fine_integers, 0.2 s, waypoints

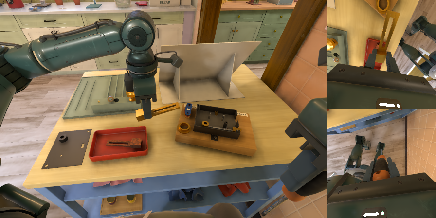R 259 -119 267, -1 -1 -100, 42 -91 0, 33. L 403 181 173, 1 0 -100, -88 -47 -1, 28. Base. Head 19 42. Camera 109 28 473, 70 25 -67, 33 -94 0
25855,-11905,26717,30615,6813,-211,3300,40314,18125,17251,-26924,16084,-197,2762,0,0,0,3402,7332

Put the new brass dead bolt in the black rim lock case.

25798,-11915,26759,30614,6813,-196,0,40281,18136,17354,-26920,16083,-208,0,1417,-1337,273,3379,7324
